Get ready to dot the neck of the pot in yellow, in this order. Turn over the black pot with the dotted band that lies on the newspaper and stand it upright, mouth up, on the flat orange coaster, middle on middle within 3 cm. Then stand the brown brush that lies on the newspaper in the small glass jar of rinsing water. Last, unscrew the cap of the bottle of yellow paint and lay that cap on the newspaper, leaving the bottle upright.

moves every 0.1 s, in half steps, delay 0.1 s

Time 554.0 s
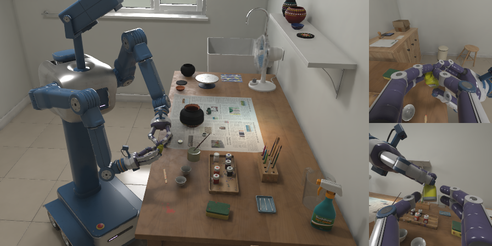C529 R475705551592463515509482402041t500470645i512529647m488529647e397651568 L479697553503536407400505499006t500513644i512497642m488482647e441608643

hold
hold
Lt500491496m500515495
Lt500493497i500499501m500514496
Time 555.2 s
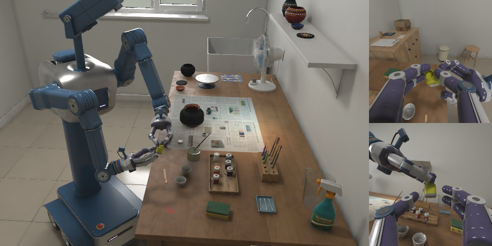C529 R468708549592463515509482402046t500468645i512531647m488531647e393652562 L481696554507537407400505495010t500515645i512492645m488483647e440606644

R419504475 L540486552518464500500m500510497
R418500471 L542492568518460500500t500494498
R420498469 L541502580518458500500m500511496
R437498475 L542512584516458500500
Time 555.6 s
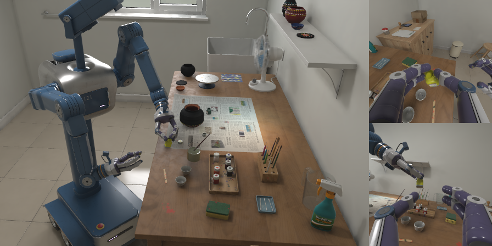C529 R453709544592463515509482402046t500468645i512531647m488531647e383651553 L489695564526547415404506474010t500514645i512493644m488482647e435601650

R454498483 L542516590516458500500i500499500
R475498493 L543518592516456498500
L542518590516456498500
L542518590514456496500
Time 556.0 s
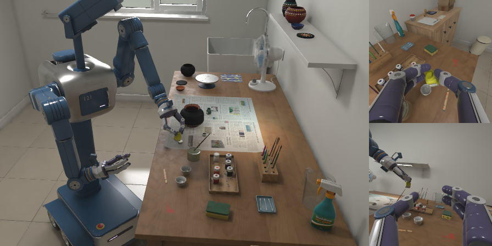C529 R443709540591463515509482402046t500468645i512531647m488531647e374651546 L499698583549555432415510448010t500515645i512492644m488483647e435598657

L540520588514456496500
L540530588513458494500
L540540584511460495500
L539548580511462495500
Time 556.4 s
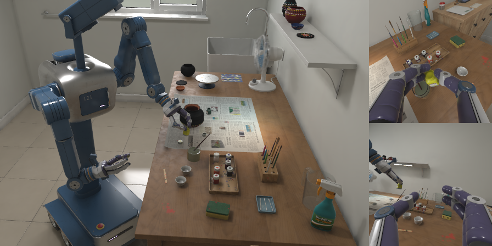C529 R443709540591463516509482402046t500468645i512531647m488531647e374651546 L508703601567559455435517426010t500515645i512492644m488483647e440598662

L539554580511464493500
L539556580511466493500
L540556582509464491500
L540554582509464491500
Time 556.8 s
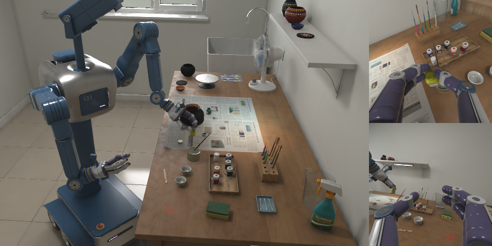C529 R443709540591463515509482402046t500468645i512531647m488531647e374651546 L517714618578559477456525414010t500515645i512492644m488483647e455604662

L540556582509466491500
L539554578509468491500
L541556574507470491500
L543556560505476491500
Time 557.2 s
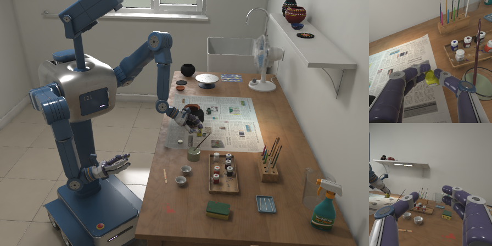C529 R443709540591463515509482402046t500468645i512531647m488531647e374651546 L527727636584554502481532407010t500515645i512492644m488483647e475620664

L543554539505486493500
L543554525
L542550515
L531542511
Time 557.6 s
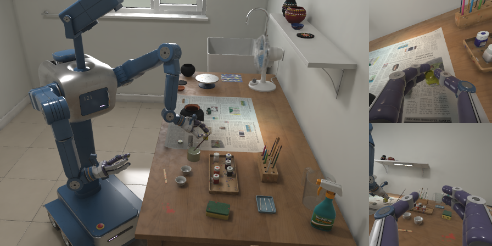C529 R443709540591463515509482402046t500468645i512531647m488531647e374651546 L537739642585551510491535407010t500515645i512492644m488483647e484633664

L519532508
L507520507
L501510506
hold
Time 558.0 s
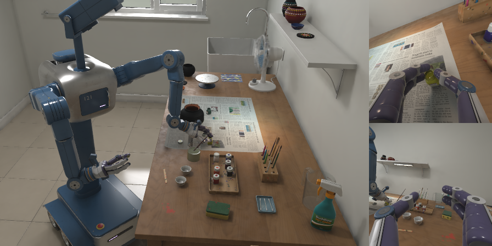C529 R443709540591463515509482402046t500468645i512531647m488531647e374651546 L540746643585551511491535407010t500515645i512492644m488483647e486637662

hold
hold
hold
hold
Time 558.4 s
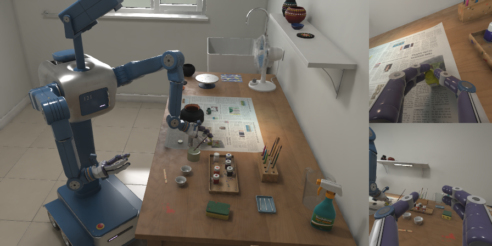C529 R443709540591463515509482402046t500468645i512531647m488531647e374651546 L540746643586551510491535407010t500515645i512492644m488483647e486638662

hold
R498498500
hold
hold
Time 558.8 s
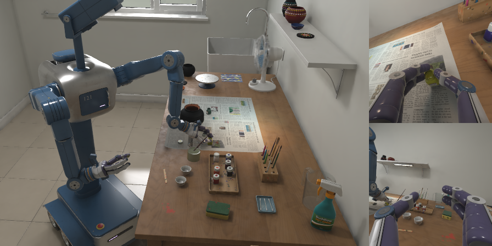C529 R443709540591463515509482402046t500468645i512531647m488531647e374651546 L540746643586551510491535407010t500515645i512492644m488483647e486638662

R498500502
hold
Lt500495498i500501500m500509497
Lt500498499m500503499
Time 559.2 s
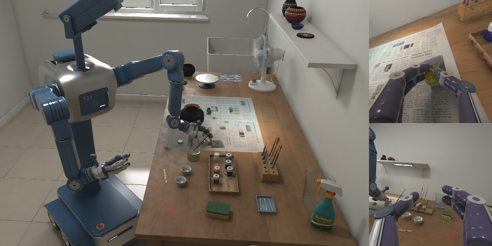C529 R443709540591463515509482402046t500468645i512531647m488531647e374651546 L540746643586551510491535407010t500515645i512492644m488483647e486638662

Lt500501500i500499500m500499500
Lt500503500i500496500m500497500
Lt500506500i500494500m500496500
Lt500518500i500480502m500484500
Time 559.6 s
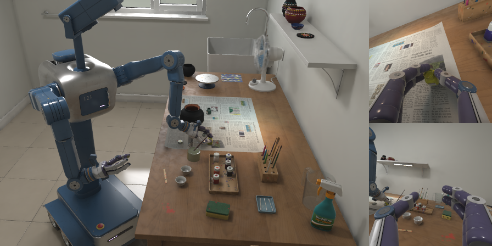C529 R443709540591463515509482402046t500468645i512531647m488531647e374651546 L540746643585551510491535407013t500516645i512491644m488481647e486638662

Lt500522500i500474502m500481500
Lt500516500m500486500
Lt500508500i500487501
hold
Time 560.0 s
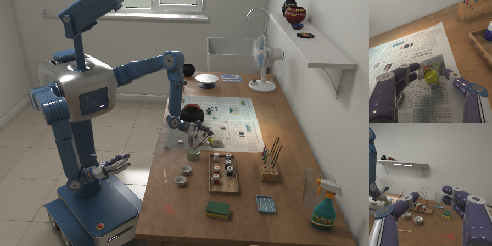C529 R443709540591463515509482402046t500468645i512531647m488531647e374651546 L540746643585551510491535407053t500537645i512468646m488464647e486638662

Li500497500
hold
hold
hold
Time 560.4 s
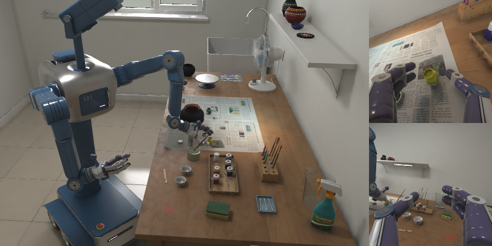C529 R443709540591463515509482402046t500468645i512531647m488531647e374651546 L540746643585551510491535407059t500539646i512462647m488462647e486638662

hold
hold
L496496504
L486488504
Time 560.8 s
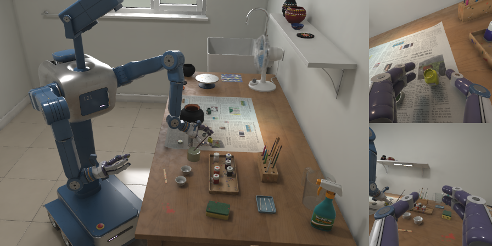C529 R443709540591463515509482402046t500468645i512531647m488531647e374651546 L540746643585551510490535407060t500539646i512462647m488462647e486638662

L474476503
L458458501
L445442498
L437426495
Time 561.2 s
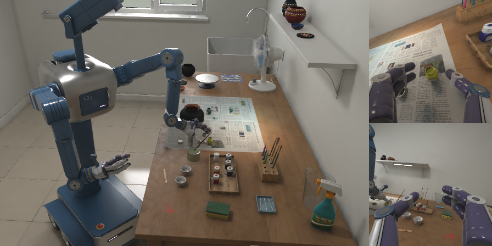C529 R443709540591463515509482402046t500468645i512531647m488531647e374651546 L535742642585551510490535407060t500539646i512462646m488462647e483633661

L437420495
L445428498500498500500
L460446501
L480472502
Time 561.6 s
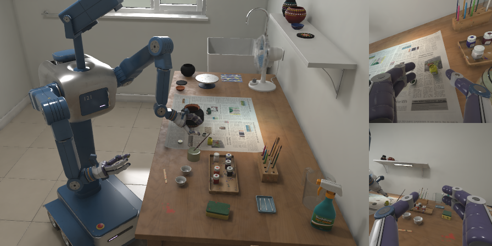C529 R443709540591462516509482402046t500468645i512531647m488531647e374651546 L523726641585551510491535407060t500539646i512462646m488462647e469617657

hold
hold
hold
hold
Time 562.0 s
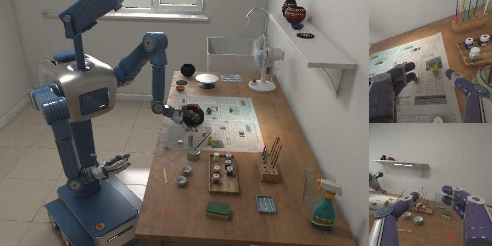C529 R443709540591463516509482402046t500468645i512531647m488531647e374651546 L520723640585551511491535407060t500539646i512462646m488462647e464614656

hold
L499498506
hold
hold
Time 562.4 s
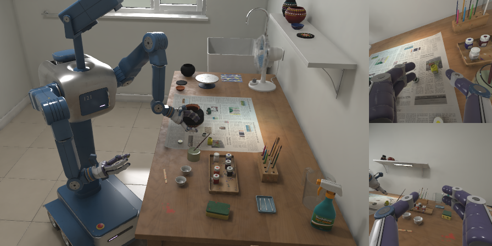C529 R443709540591463515509482402046t500468645i512531647m488531647e374651546 L520723641585551511491535407060t500539646i512462646m488462647e464614656

hold
hold
L498498504
hold
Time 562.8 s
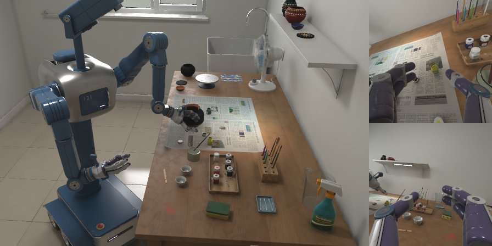C529 R443709540591463515509482402046t500468645i512531647m488531647e374651546 L520723641585551511491535407060t500539646i512462646m488462647e464614656

hold
hold
hold
hold
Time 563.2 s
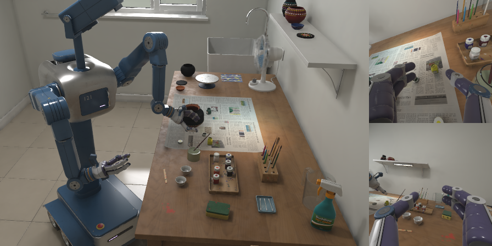C529 R443709540591463515509482402046t500468645i512531647m488531647e374651546 L520723641585551511491535407060t500539646i512462646m488462647e464613656

hold
hold
hold
hold
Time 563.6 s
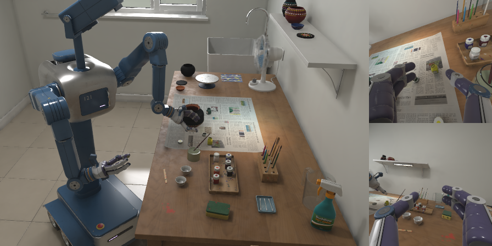C529 R443709540591463515509482402046t500468645i512531647m488531647e374651546 L520723641585551511491535407060t500539646i512462646m488462647e464613656

hold
hold
hold
hold
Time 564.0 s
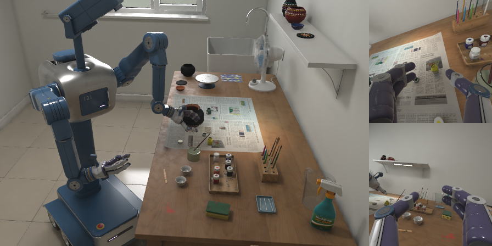C529 R443709540591463515509482402046t500468645i512531647m488531647e374651546 L520723641585551511491535407060t500539646i512462646m488462647e464613656

done
